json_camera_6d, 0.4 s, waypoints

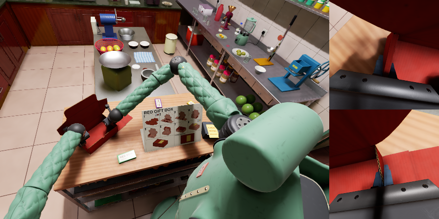R -422 88 1167, -56 26 79, 58 -55 59, 3. L -543 227 1026, -31 52 80, 59 -55 59, 8. Base. Camera 1006, 13 -65 -75
{"right": {"position": [-0.422, 0.088, 1.167], "rotation": [-0.590, -0.792, -0.160, 0.584, -0.555, 0.593], "gripper": 0.003}, "left": {"position": [-0.543, 0.227, 1.026], "rotation": [-0.743, -0.655, 0.140, 0.594, -0.548, 0.590], "gripper": 0.008}, "base": [0.000, 0.000, 0.000]}

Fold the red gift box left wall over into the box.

{"right": {"position": [-0.422, 0.092, 1.178], "rotation": [-0.578, -0.797, -0.174, 0.591, -0.556, 0.585], "gripper": 0.005}, "left": {"position": [-0.547, 0.228, 1.022], "rotation": [-0.722, -0.682, 0.112, 0.607, -0.547, 0.577], "gripper": 0.023}, "base": [0.000, 0.000, 0.000]}
